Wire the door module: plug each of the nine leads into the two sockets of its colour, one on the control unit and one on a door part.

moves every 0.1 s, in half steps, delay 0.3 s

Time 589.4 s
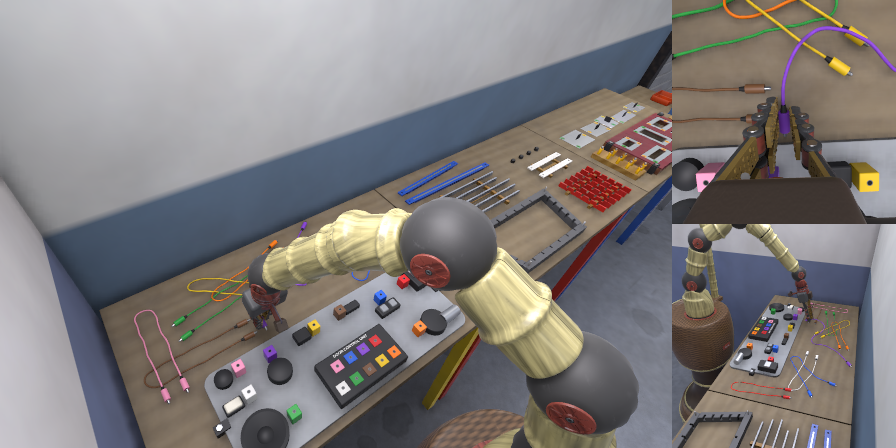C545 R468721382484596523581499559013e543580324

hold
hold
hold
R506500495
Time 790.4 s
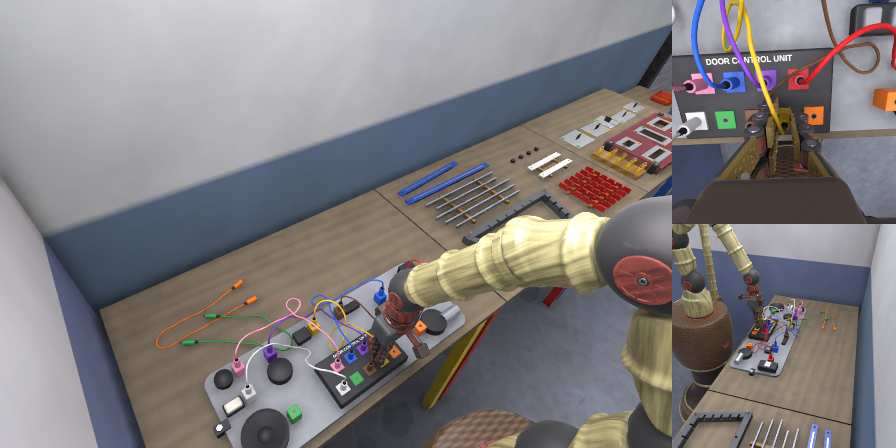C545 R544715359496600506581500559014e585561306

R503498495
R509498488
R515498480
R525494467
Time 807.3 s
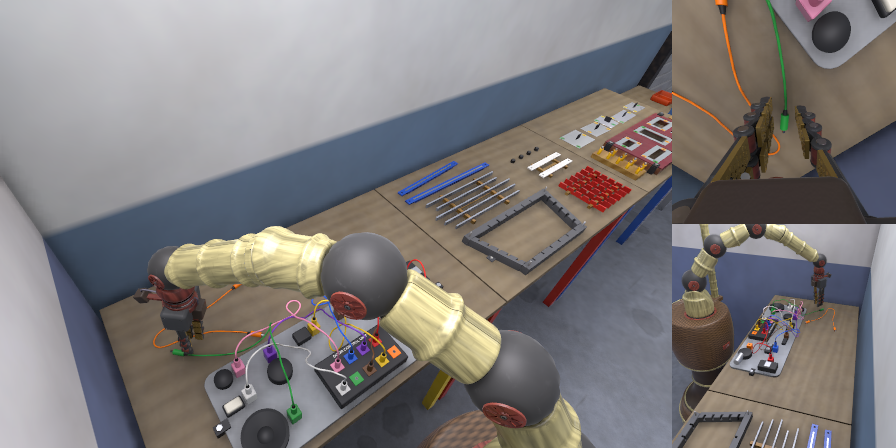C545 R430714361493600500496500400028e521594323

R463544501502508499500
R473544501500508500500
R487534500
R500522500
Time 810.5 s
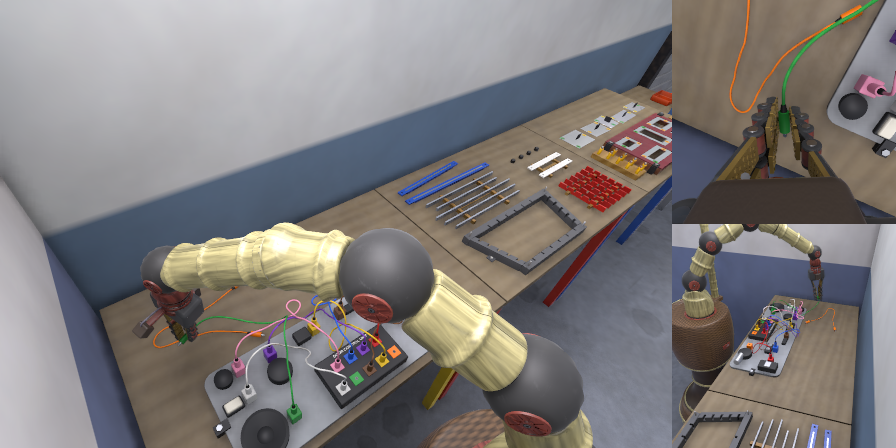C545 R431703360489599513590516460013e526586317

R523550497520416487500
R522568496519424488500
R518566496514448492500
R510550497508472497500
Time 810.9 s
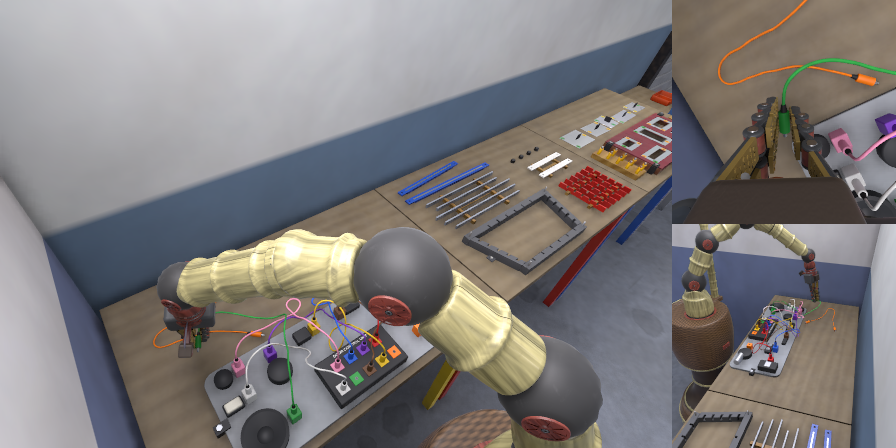C545 R436708360486597519596508528013e529583314

R504524499503488500500
R504506499
R503494498500500500500
hold
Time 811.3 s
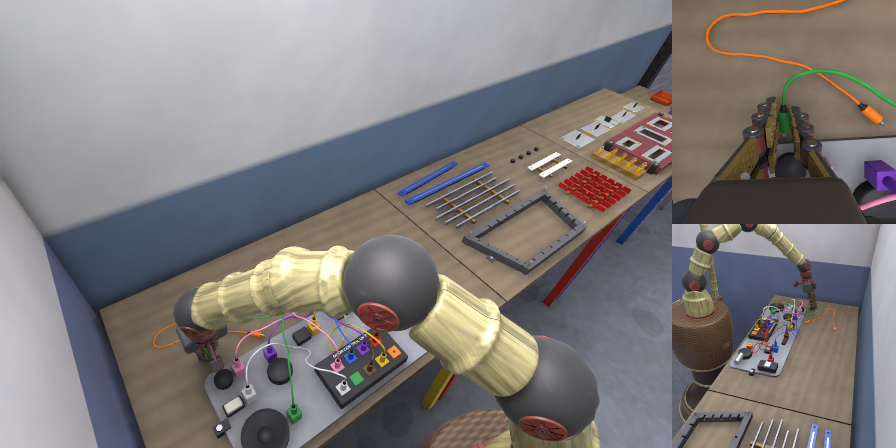C545 R439722359484596522581500559013e527587315

R502496499
hold
R503502498
R506506495
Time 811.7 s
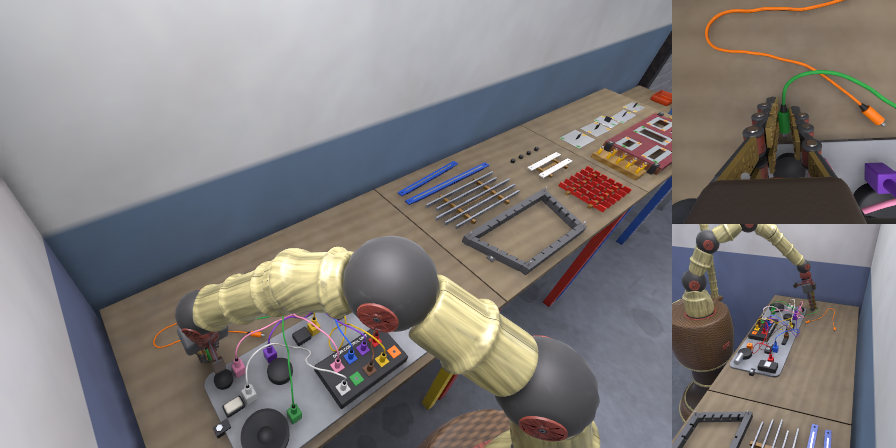C545 R439722359484596522581500559013e527587315

R508512491
R510514487
R510510487
R510502487
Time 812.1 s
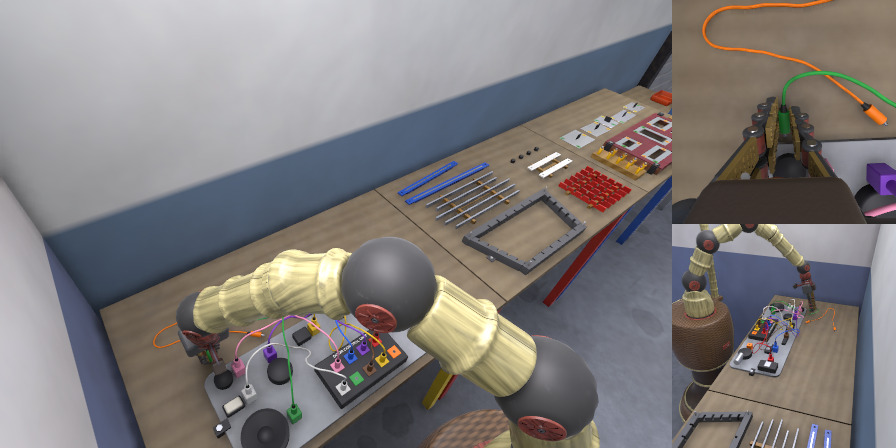C545 R439723359484596522581500559013e527588315

R511492489
R511488489
R515486486
R515488483
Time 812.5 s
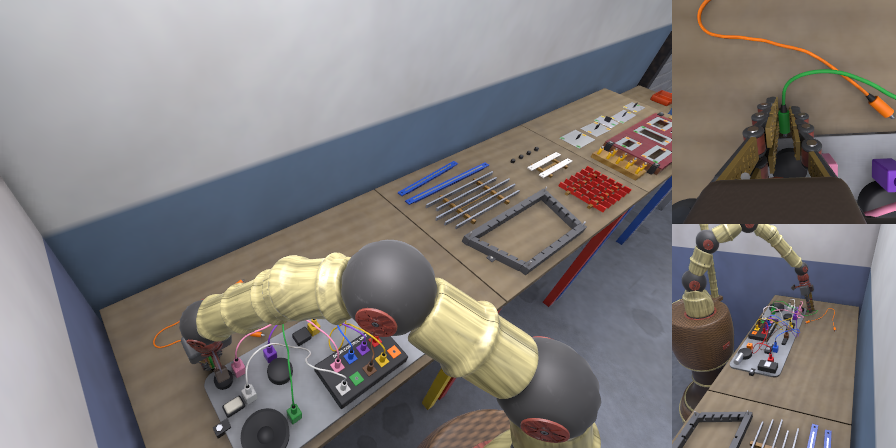C545 R441726356483596523581500559013e527588314

R513488485
R512492486
R511496489
R507492492500500500490
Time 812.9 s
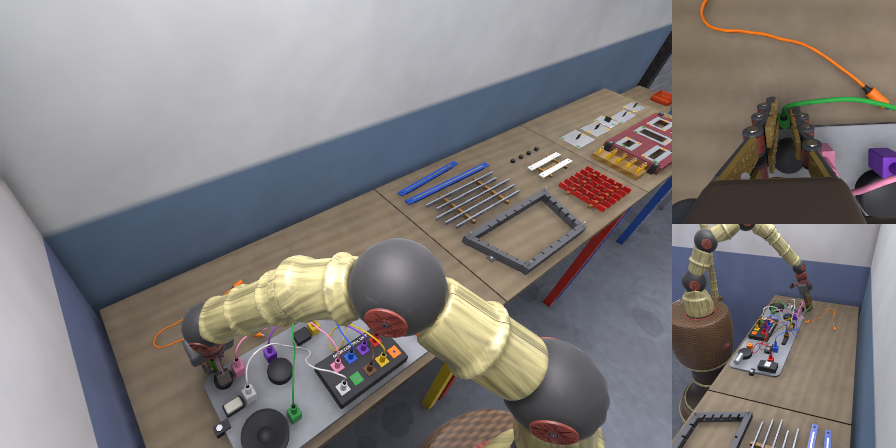C545 R443723354483596522581500559014e529586312

R505478496
R503454500
R502422503
R509400505499498498500
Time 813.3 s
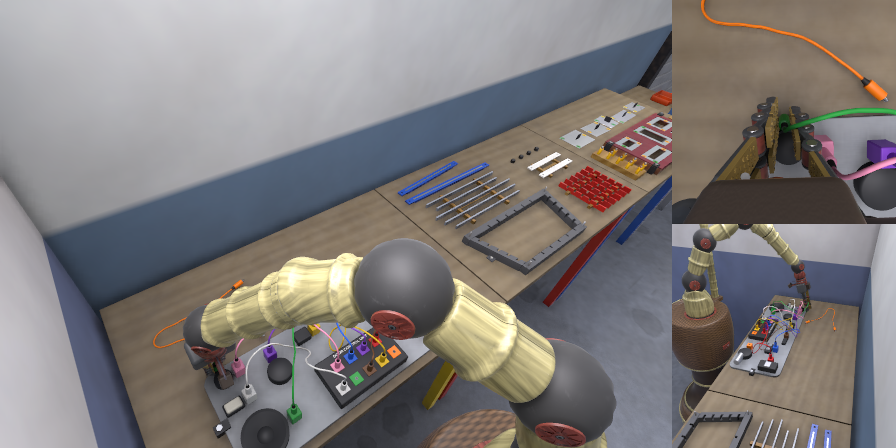C545 R444722352483596523581500559014e530584311

R530390502499496498500
R555396495499492498500
R580412488499488496500
R599428486498486494500
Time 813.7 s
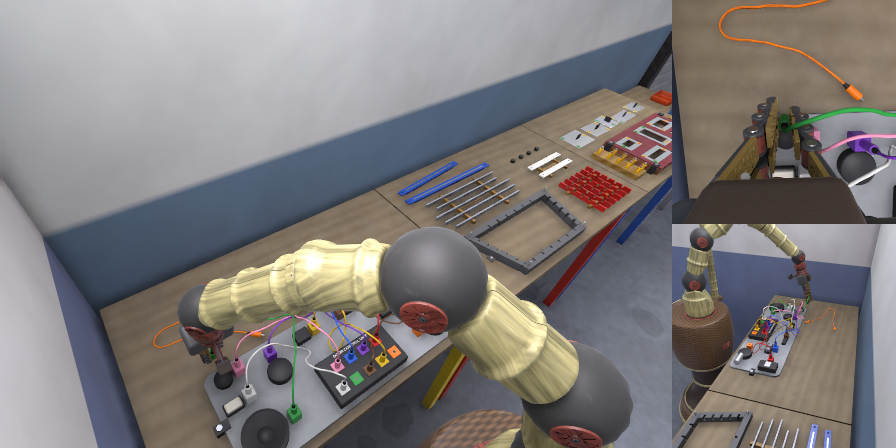C545 R445706353483596522580500560013e536578309

R612450484498486494500
R619466483496484495500
R623480482496482495500
R626490483498482494500
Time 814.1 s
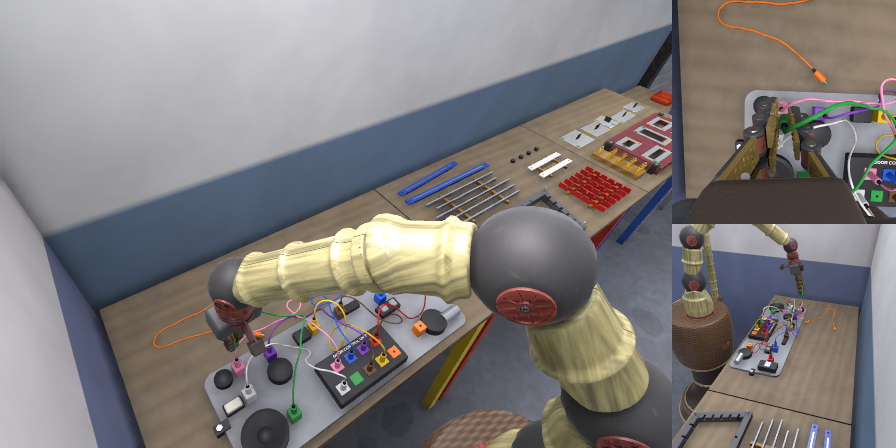C545 R463688351483597520574499567012e555565305

R626498483498482494500
R626500483498482494500
R626504483496482495500
R626512483496482495500
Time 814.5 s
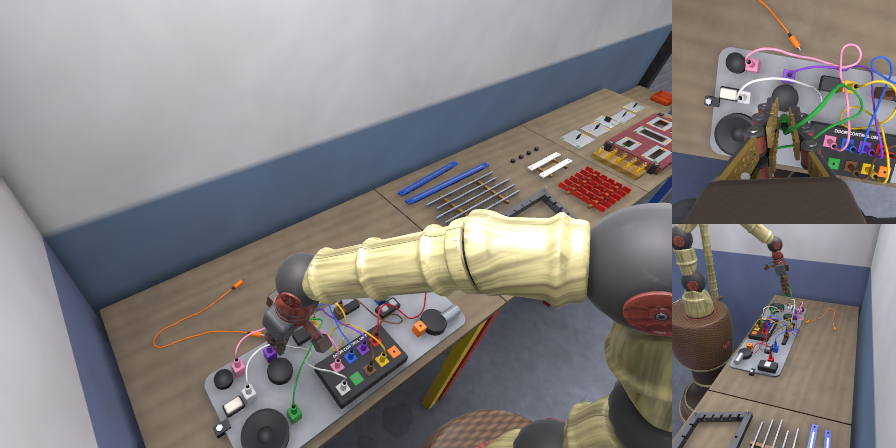C545 R489685347483597516565499576012e576557298

R624522484498482494500
R617532484498482494500
R599548486498484494500
R573558493499488496500
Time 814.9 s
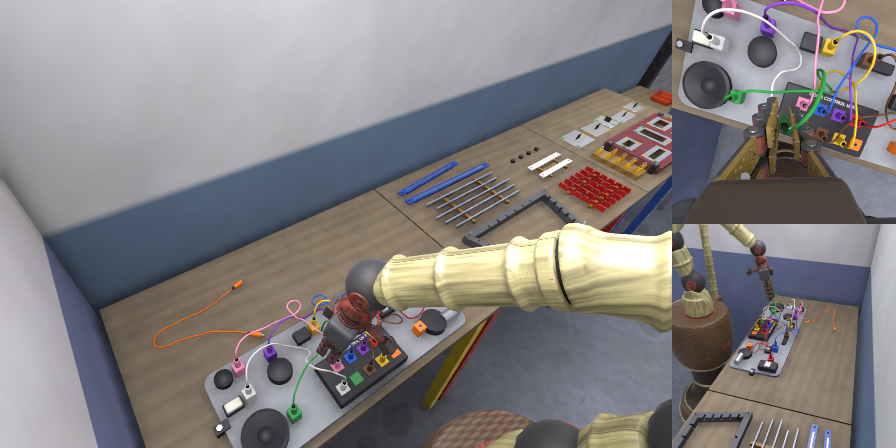C545 R515686344482598511553500585012e594554290

R529550505
R493534513499498498500
R475516514
R479504512
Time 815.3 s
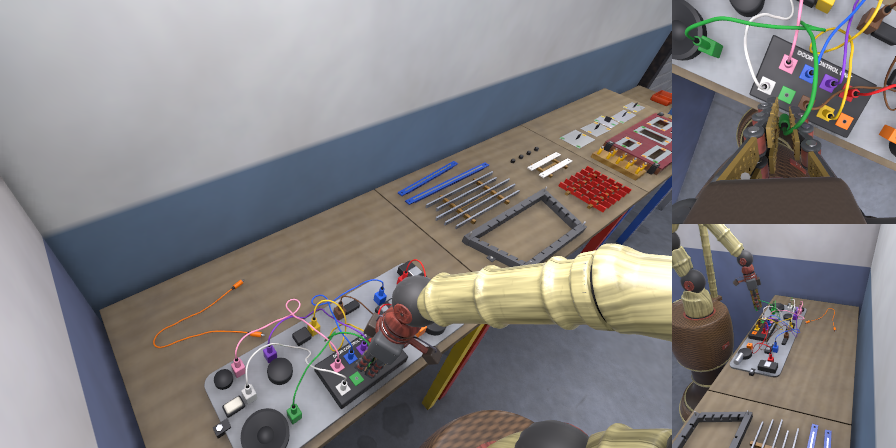C545 R534697342484598508544500590012e601555286

R491498505
R500496500501500502500
hold
hold
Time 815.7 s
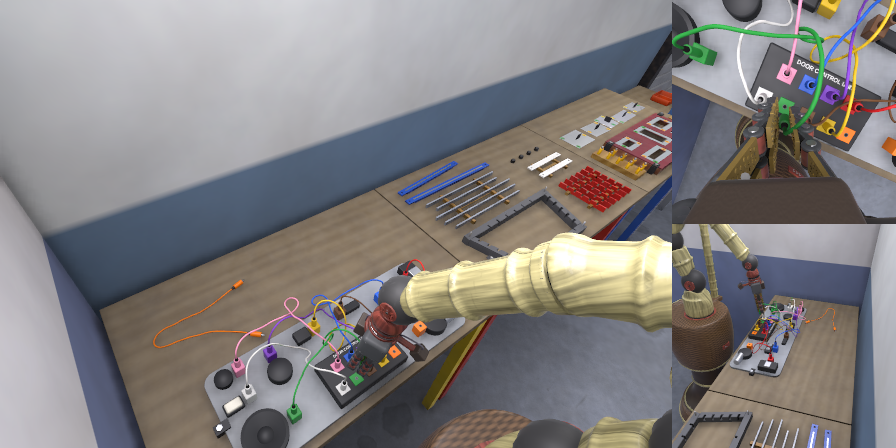C545 R529701345485599507544500590012e594556292

R500506500499500498500
R498516501498500494500
R495526504498500491500
R495532504498500491500
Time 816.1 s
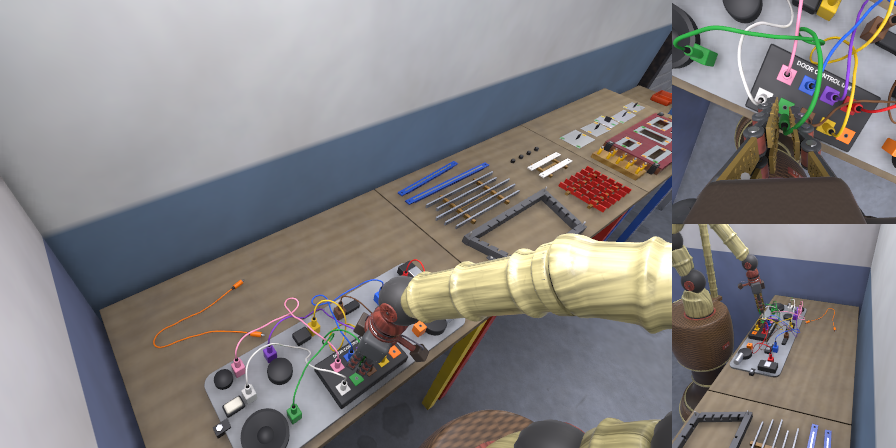C545 R529701345484598508544500590012e594556292

R498532501
R502526499499500498500
R504520499
R504516499
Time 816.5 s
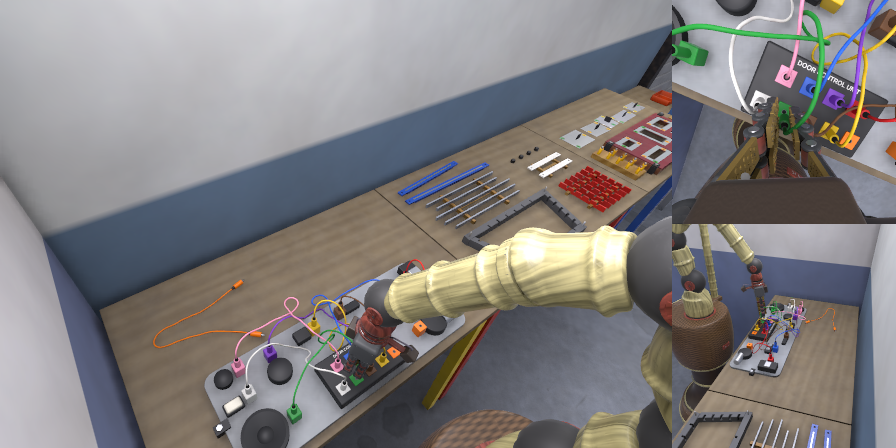C545 R527708346491599506544499590012e587558298

R502516499
R502514499
R503514498
R504518499
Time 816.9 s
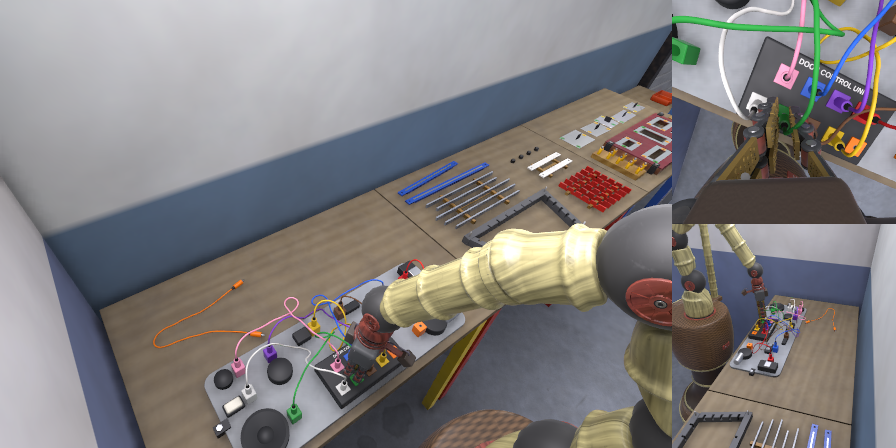C545 R528713346491599505544499590012e583560301

R504518499
R504516499
hold
hold
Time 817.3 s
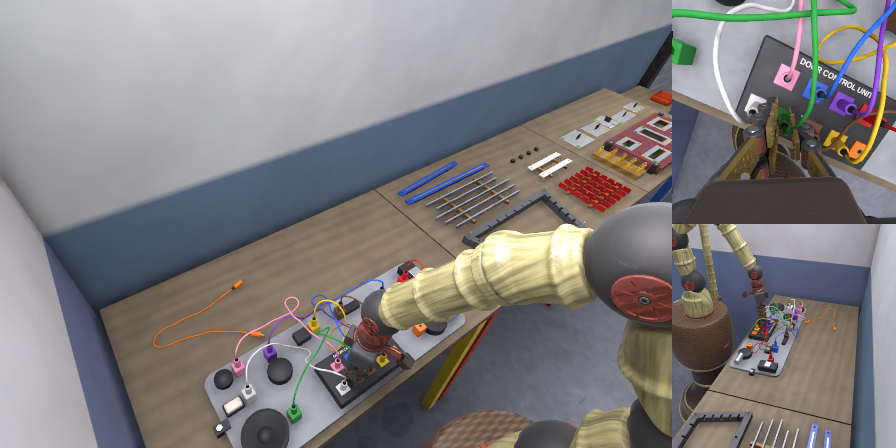C545 R528715346491599505544499590012e580561303

hold
R503508500
R501500502500500500510
R501498502
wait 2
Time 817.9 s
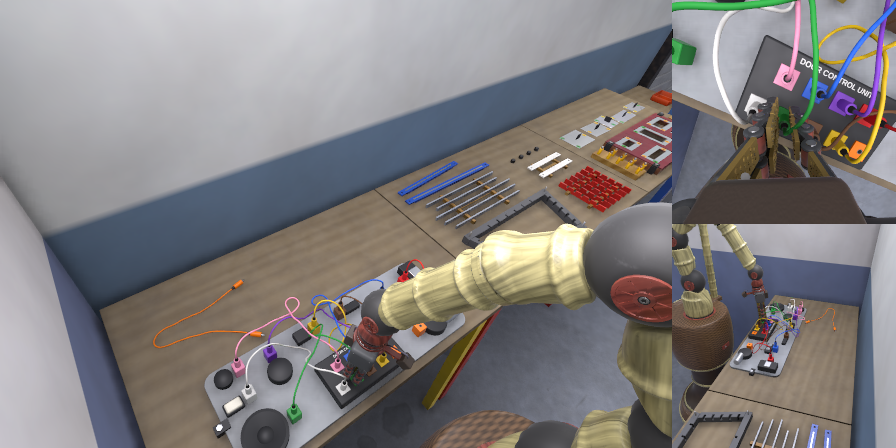C545 R528715346491599505544499590012e580561303

hold
Re491488507
R505496496501500502500
R514496492
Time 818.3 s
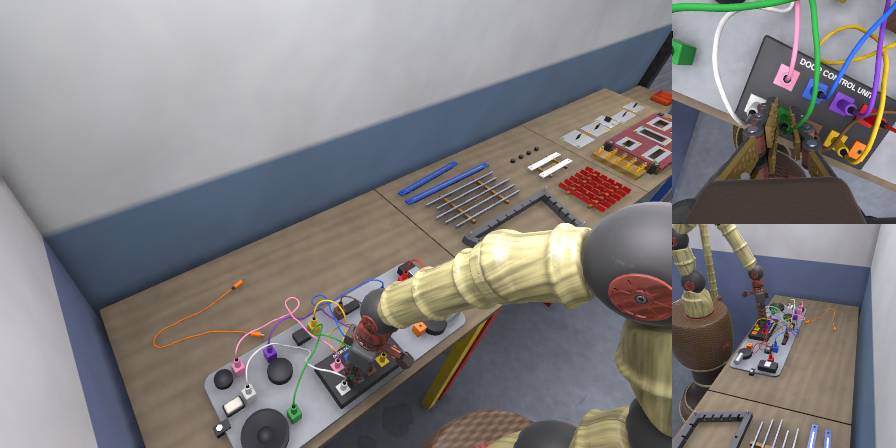C545 R527715346491599505544500590016e580561303

R526492487
R541484481
R550472476
R547440476
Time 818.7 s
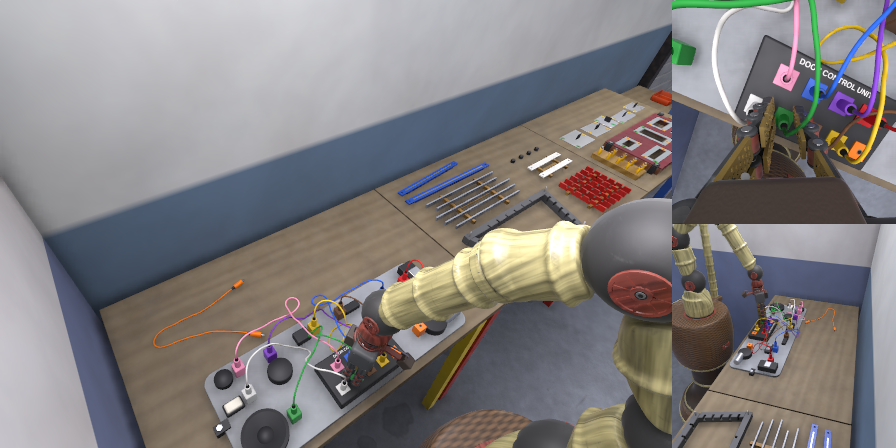C545 R528715346491599506544499590023e581560303

R532412483500500500505
R499400498500498497500
R464406516498496494500
R424432536497494492500
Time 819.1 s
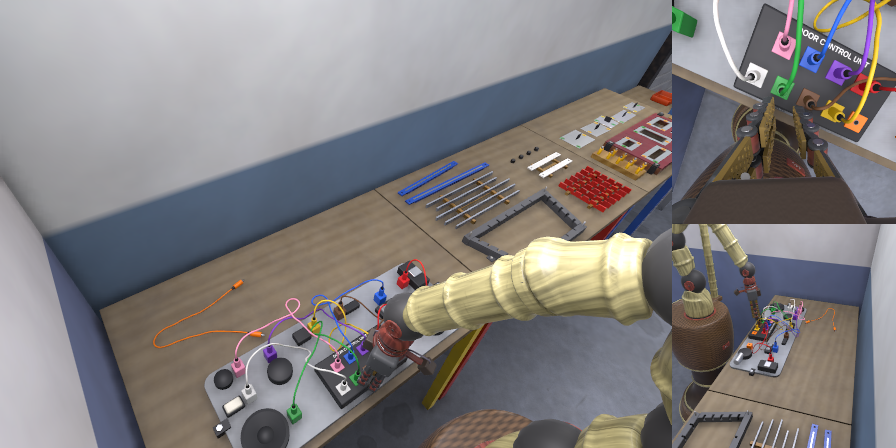C545 R537708341490599506544499590023e592557294

R397462547497492492500
R384480553497492492500
R382486554498492494500
R385490552499490496500
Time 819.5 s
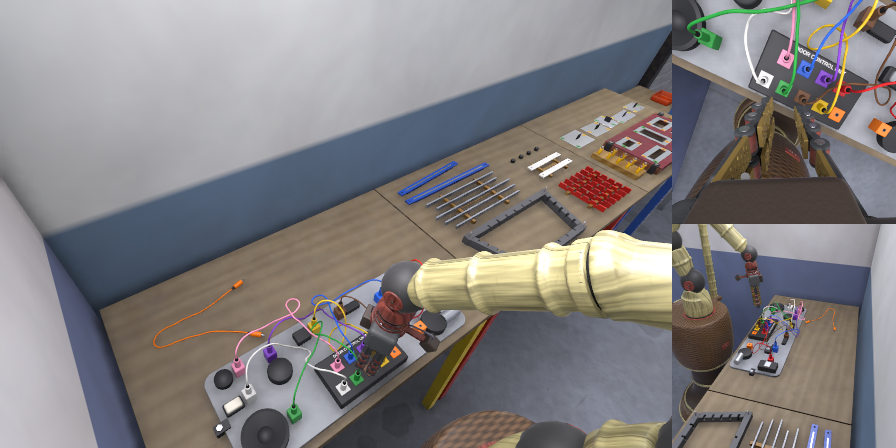C545 R531690344492600505541498591028e597554289

R386494549498490497500
R387496550498490497500
R385502552499492496500
R385510552499492496500
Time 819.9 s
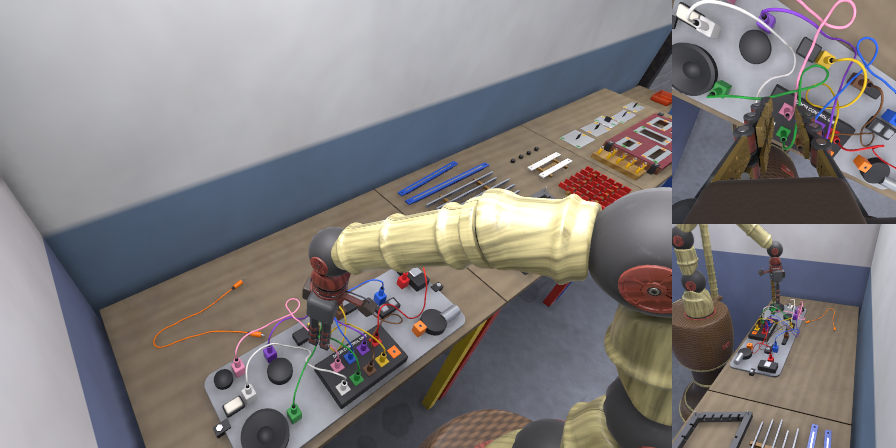C545 R505687356498600503535498594028e576557304

R387522550498490497500
R393538548499490498500
R402554544499492498500
R422574536499494498500
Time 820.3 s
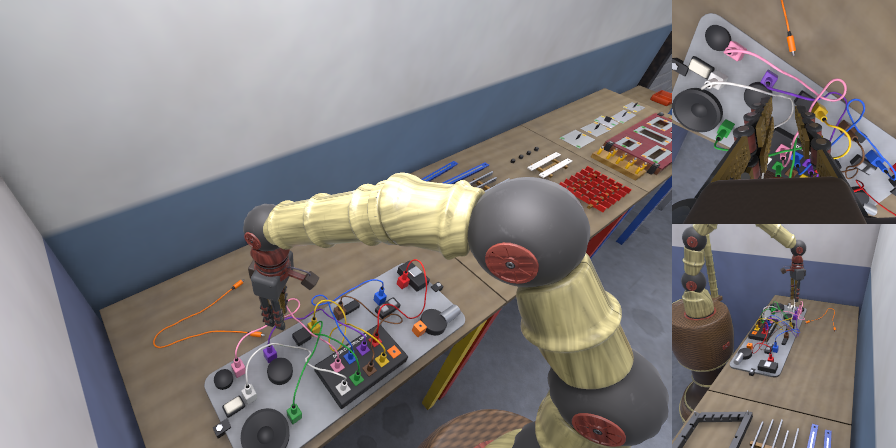C545 R479689366503600500529499596028e554566316

R440588527500496500500
R464580516
R483556508501498502500
R497526502
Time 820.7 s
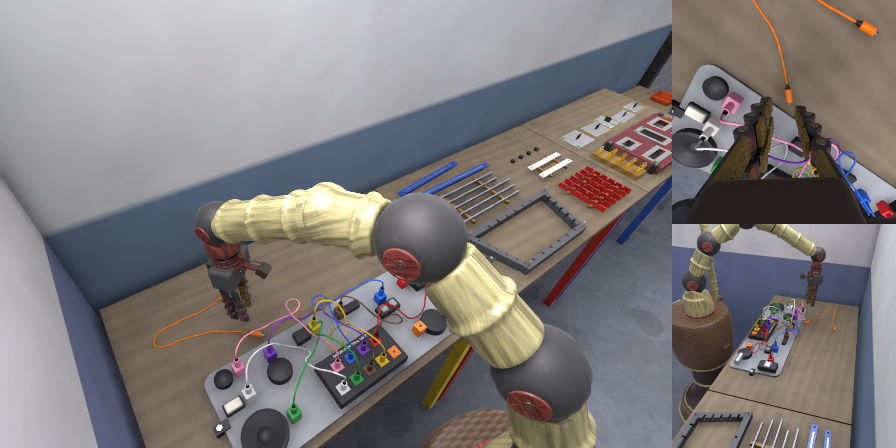C545 R458701376507600498523500597028e534583328

hold
hold
hold
R502498499
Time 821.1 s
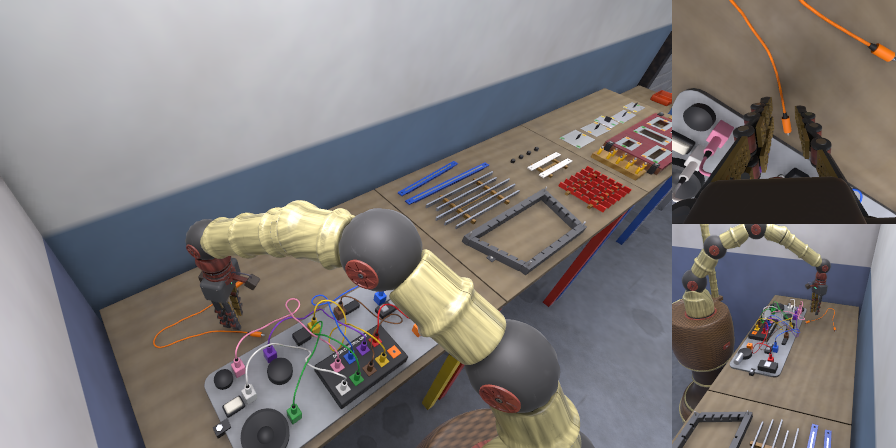C545 R452714378508600498521500598028e526592332

R504502499
R512506496500496500500
R523516494500494500500
R535528493500490497500
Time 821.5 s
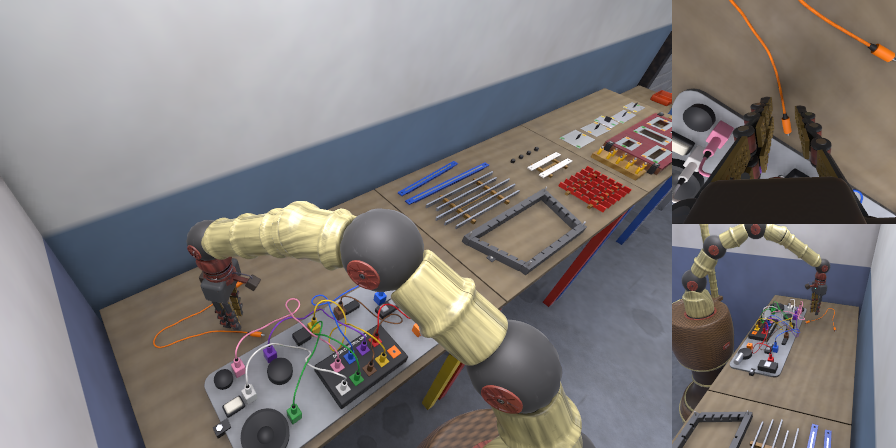C545 R452714378507600499521500598028e527592332

R539536492500490497500
R532534493500490497500
R523530494
R513526497499496498500
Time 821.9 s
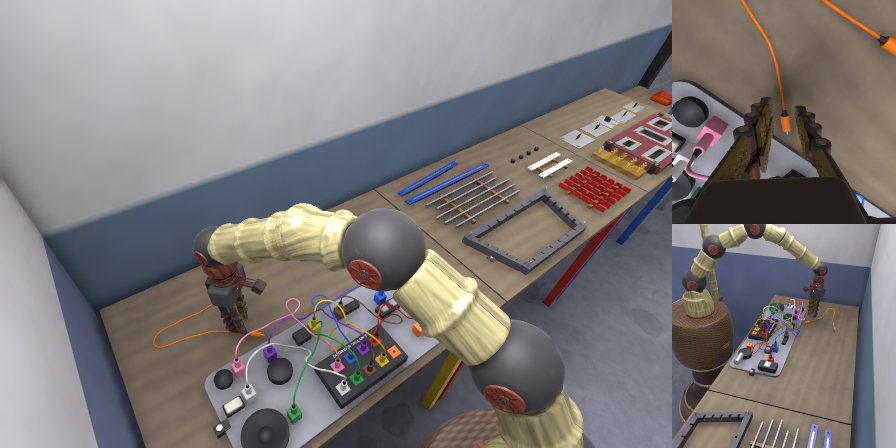C545 R457720377508600499516500599028e528592332

R507520499
R503514500500500500500
R502504499
R502502499500500500484
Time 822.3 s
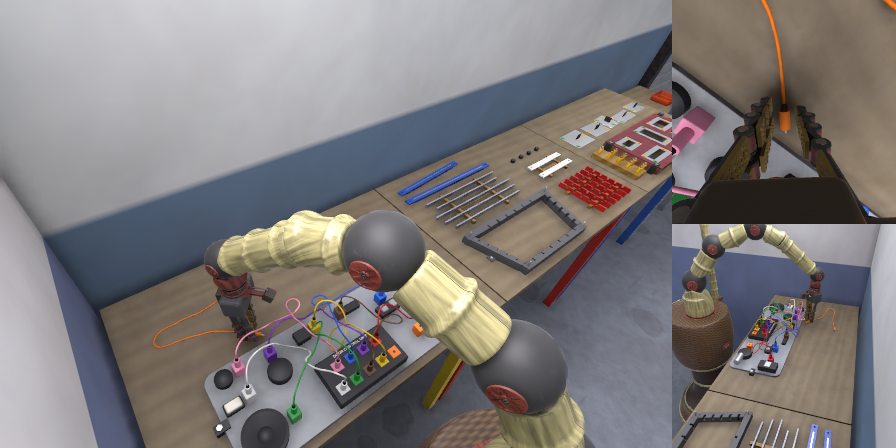C545 R461726377510600499512500599028e527594332

hold
hold
hold
hold
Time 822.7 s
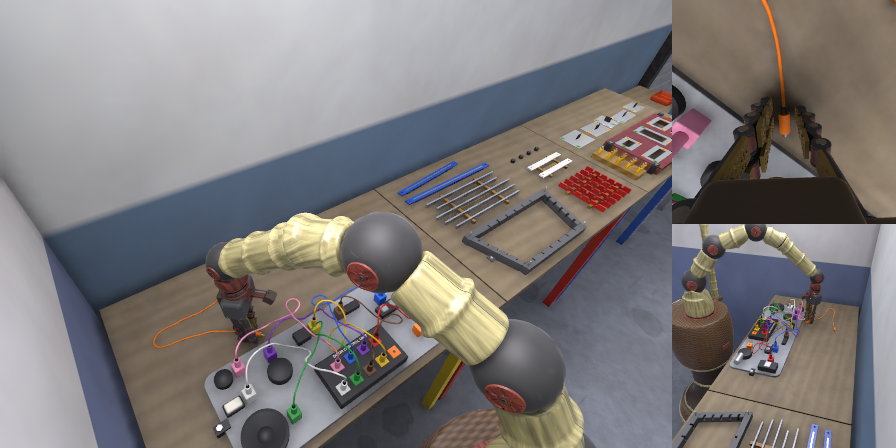C545 R461728377510600499511500599027e526595333

hold
hold
hold
R506484501
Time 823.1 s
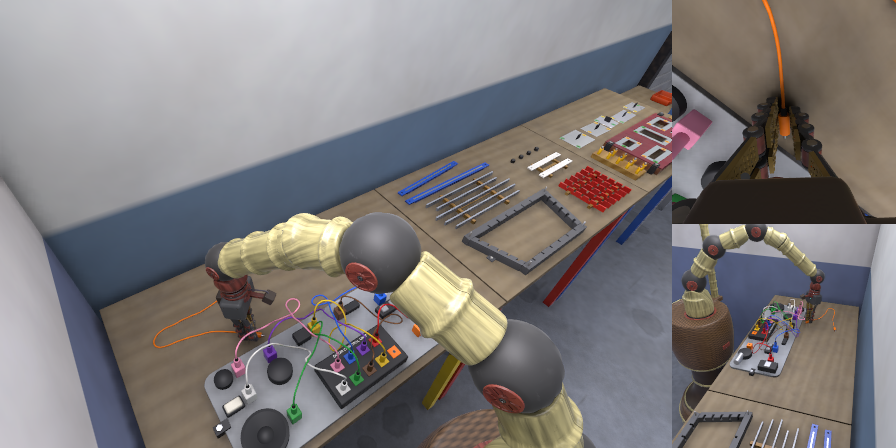C545 R461728376510600498511501599013e526595333

R507464499
R508426501501502502500
R514396505502504503500
R523378513504506502500
R533378520504508502500
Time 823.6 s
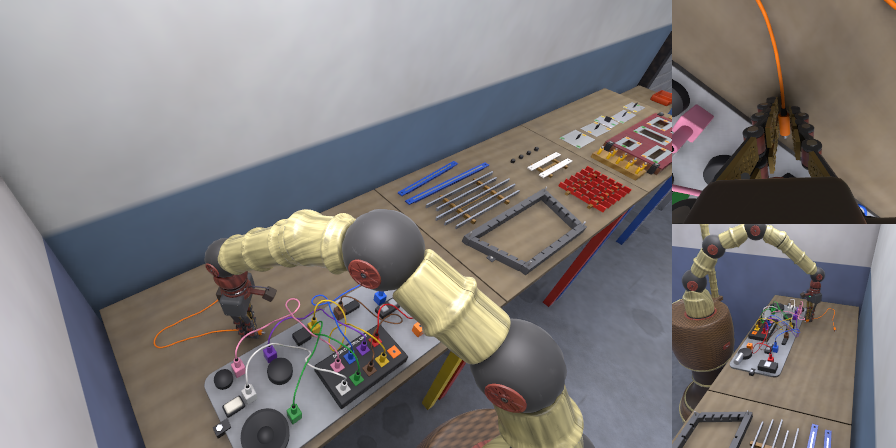C545 R462724377510600499512500599013e528593332

R542384528504512502500
R554392536504516505500
R569406545505520506500
R580420554508524507500
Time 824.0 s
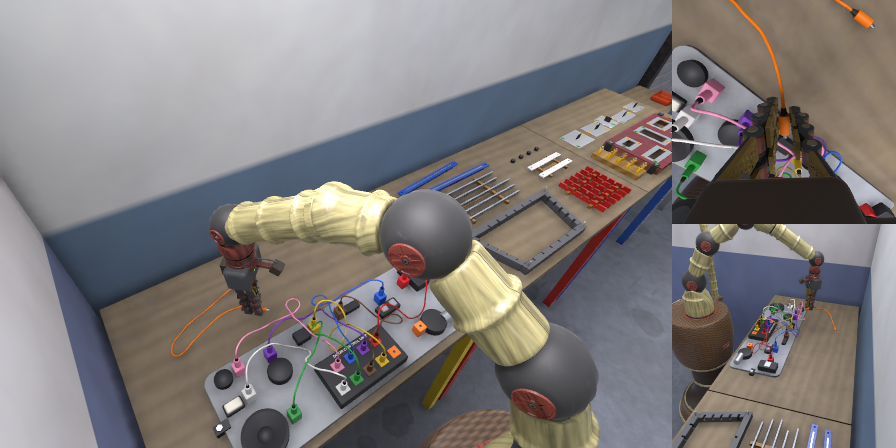C545 R467699380507600501517498599013e538580328

R590440559509526508500
R595456566507528509500
R600474569507530509500
R602488572509530511500
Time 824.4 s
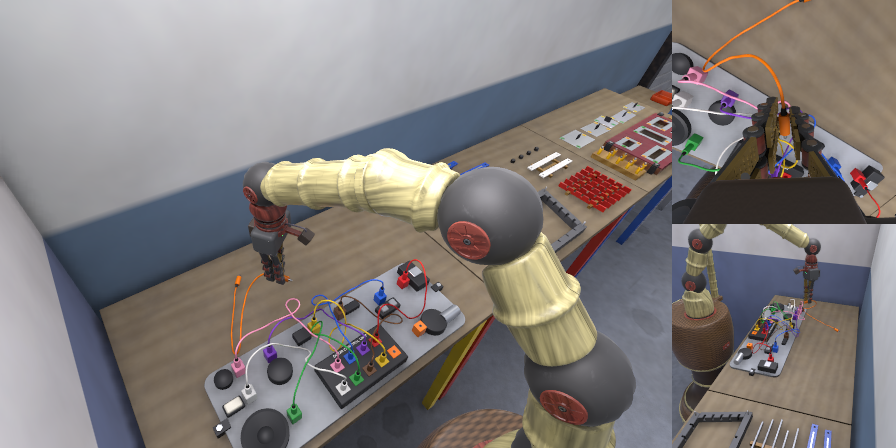C545 R481680391502600505532494594013e553569325

R604500571510530513500
R603506569510530513500
R600522566507528512500
R595538566507526512500
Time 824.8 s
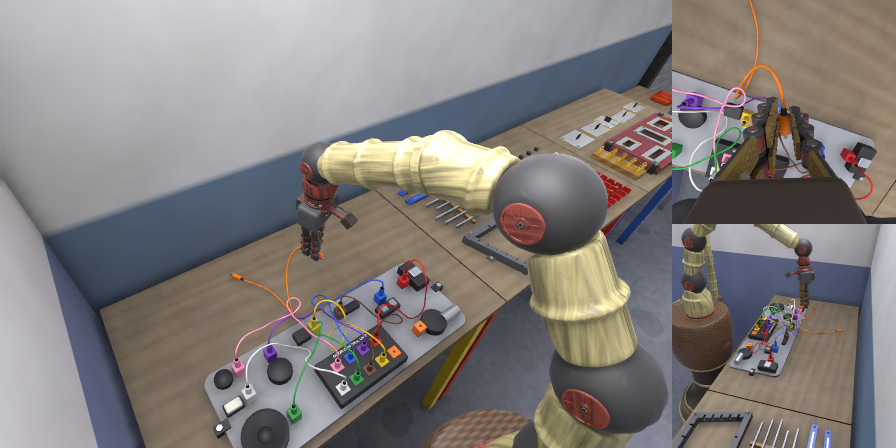C545 R505676409494599512555494583013e570563325

R587558562506526511500
R579574555505524509500
R566592545505518509500
R553604535503514508500
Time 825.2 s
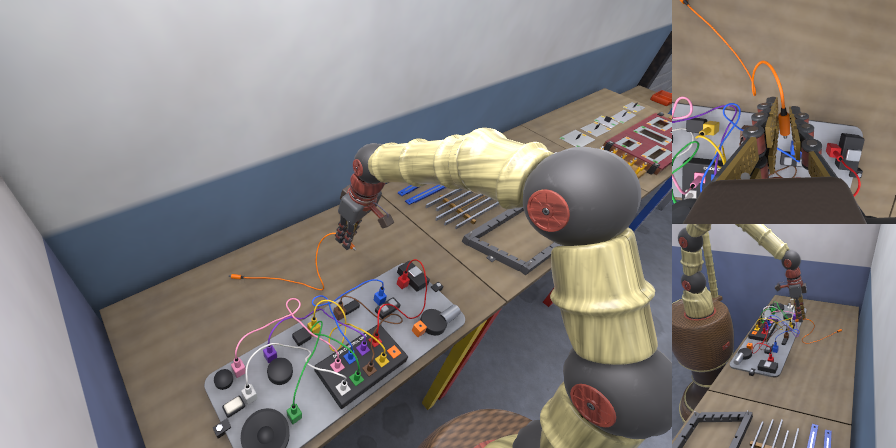C545 R525684424487598518572497570013e577564330

R537610524504510505500
R524610517504508505500
R513590507
R507562502
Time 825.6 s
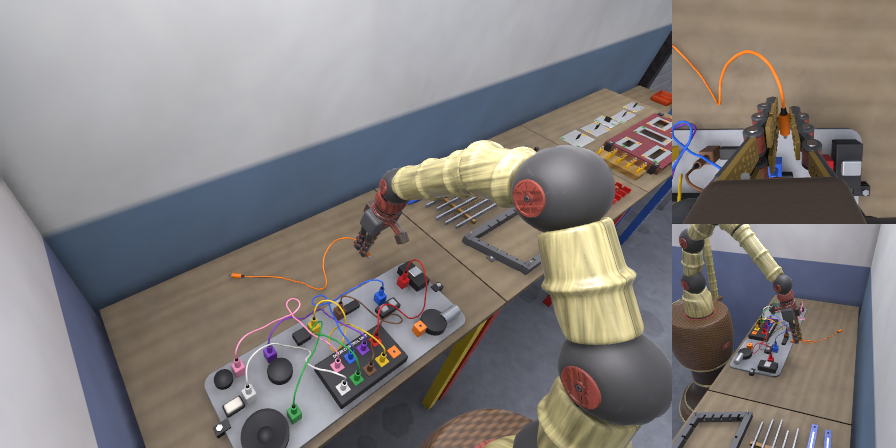C545 R537706432484596521579500561013e578572342

R502528499
R502508496
hold
hold
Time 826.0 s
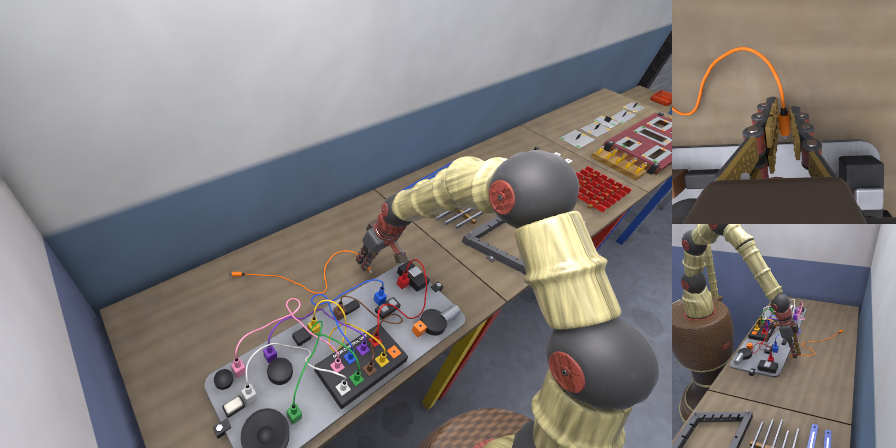C545 R539721434483596522581500559013e577578348

R500498500
hold
R503502498
R503506495
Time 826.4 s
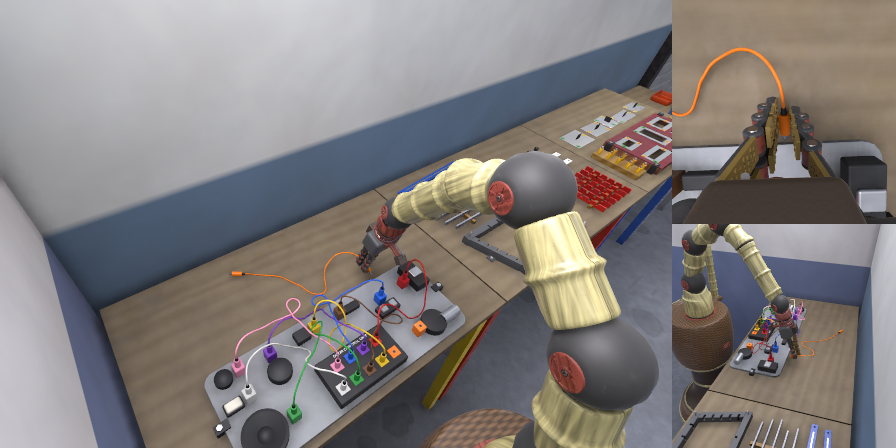C545 R539721433483596523580500559013e577578349

R507514492
R507516489
R509512488
R510502487
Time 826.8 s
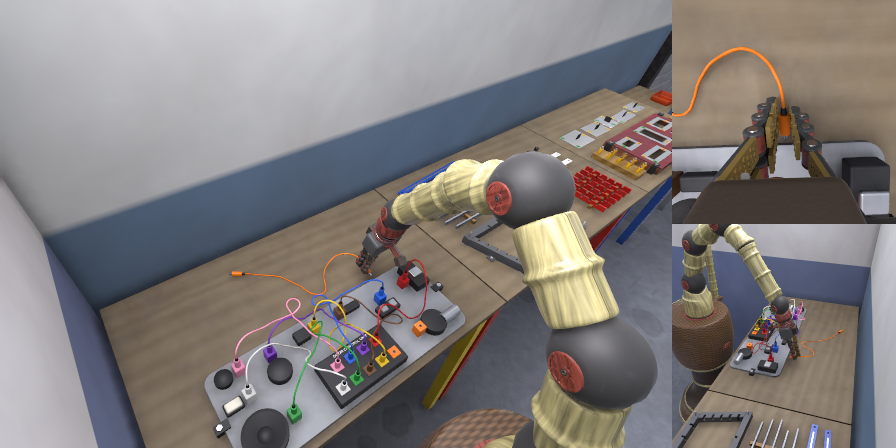C545 R539722433483596522580500559013e576579349

R510492487
R510488490
R512488486
R513488485
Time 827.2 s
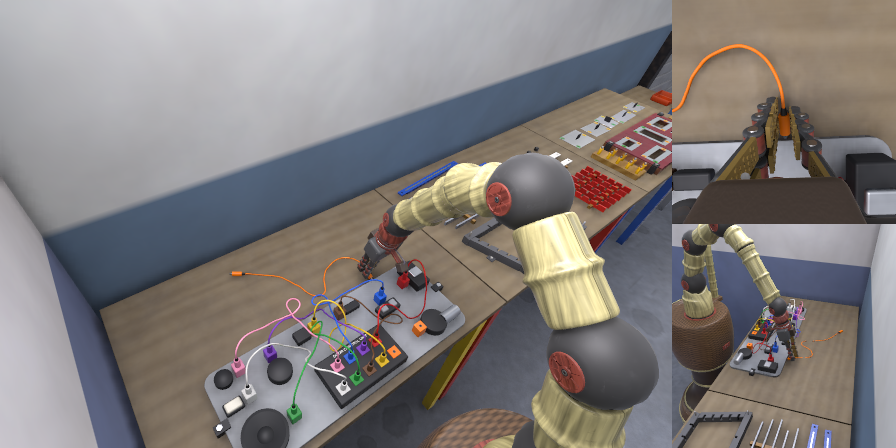C545 R541725431483596523580500559014e577580349

R512488486
R512492486
R512494486
R510498484
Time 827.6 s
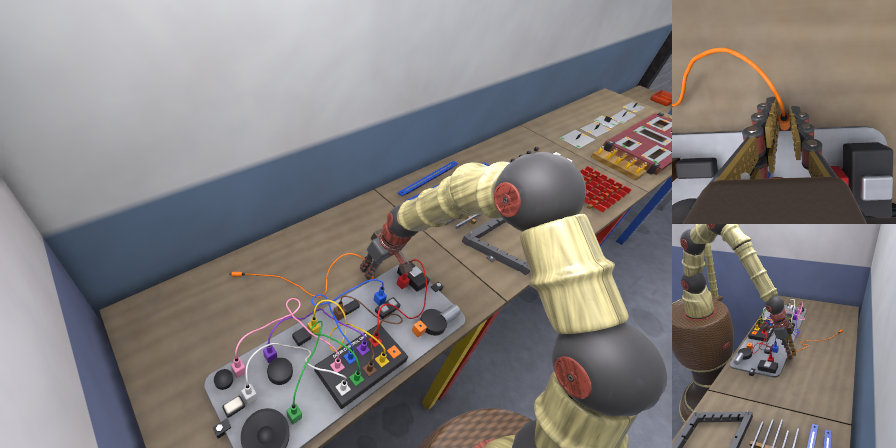C545 R542723428483596523580500559014e578577347

R510500487
R507498489499500498493
R503482495
R500460500
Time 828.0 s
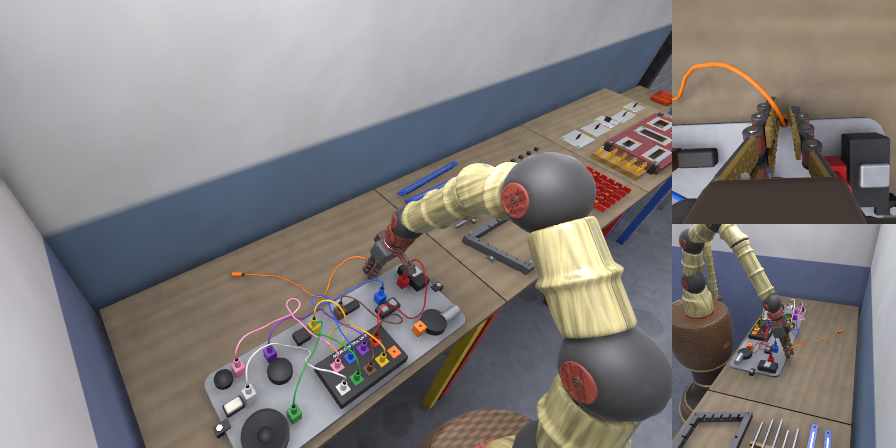C545 R544722426483596523580500559014e579576344

R500424503
R502398499
R510386484497500500500
R523390467
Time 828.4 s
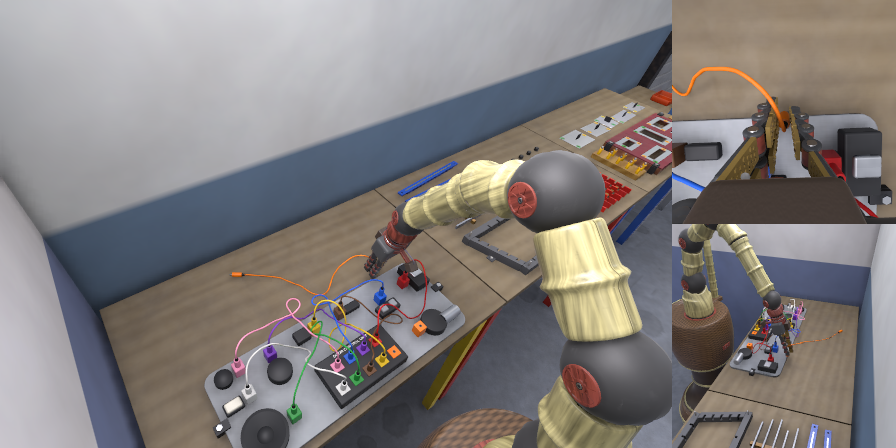C545 R544716426484596522580500559013e580574342

R538406445496500498500
R550426425495500497500
R559452410495500497500
R565478401493500495500
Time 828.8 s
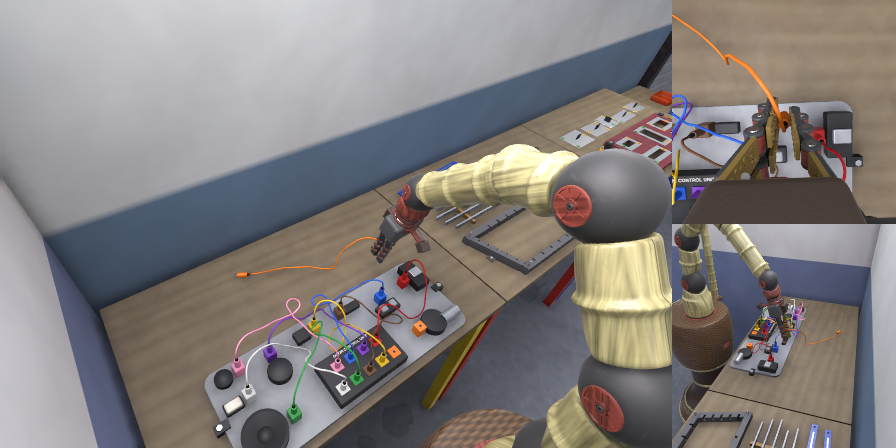C545 R547693421484596522580500559013e585564328

R567502397491500495500
R565520401
R558546412493500495500
R547564427
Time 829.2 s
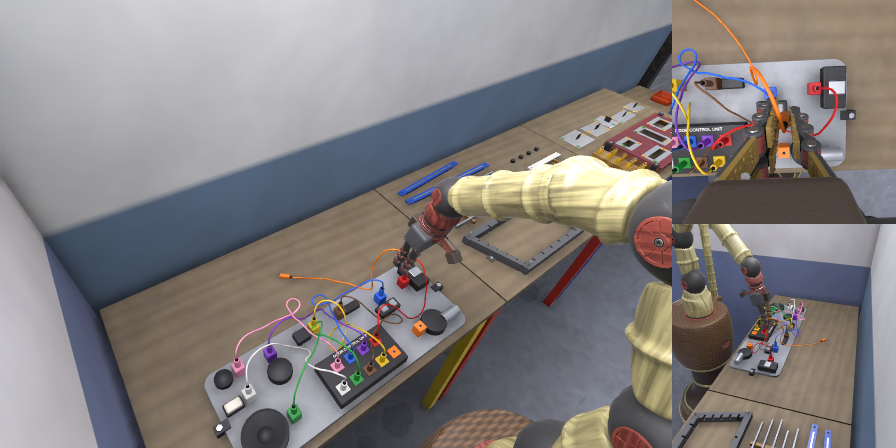C545 R560685401486597519580500559013e593556309

R530562454495500497500
R517546476
R508524491
R503506495
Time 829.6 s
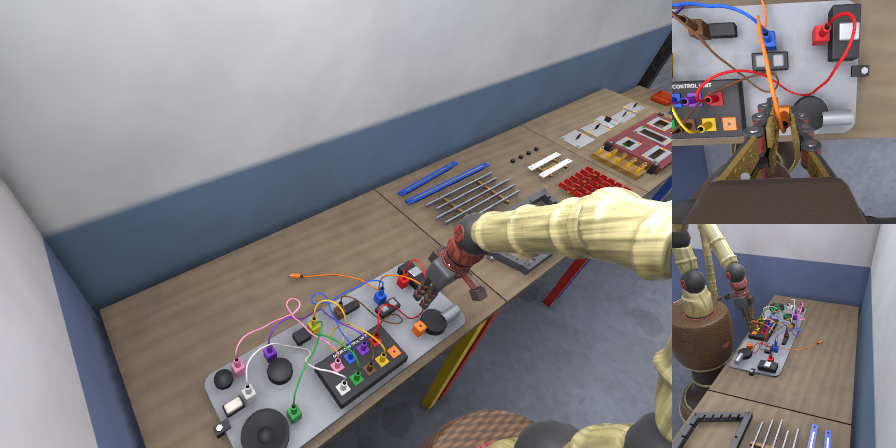C545 R571696384489598515581500559013e596556299

hold
hold
hold
hold
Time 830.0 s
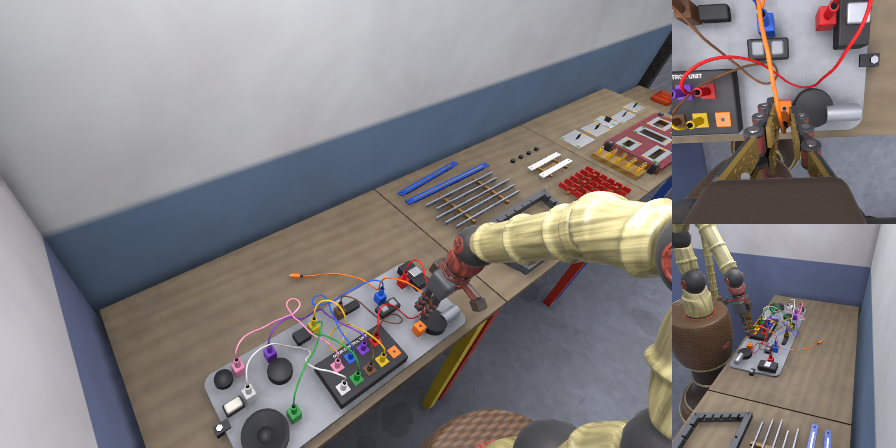C545 R572701382490598514581500559013e596557302

R502502499499500498500
R501506502495500497500
R500512503490500490500
R497518505486500488500
R495522504487500490500
